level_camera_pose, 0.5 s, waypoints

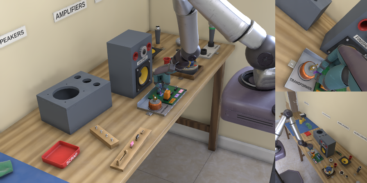R 75 789 1333, -3 100 2, -84 -3 55, 0, tips 15 40 124, 17 54 125, 6 45 63, -10 43 56, -22 42 51. Base. Camera 1691, -2 51 86, 100 3 0
R519697583497600502416497555000t500500500i500500500m500500500r500500500l500500500 B500500500

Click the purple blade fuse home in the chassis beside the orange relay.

R532705611495600503419494558000t502511496i502489496
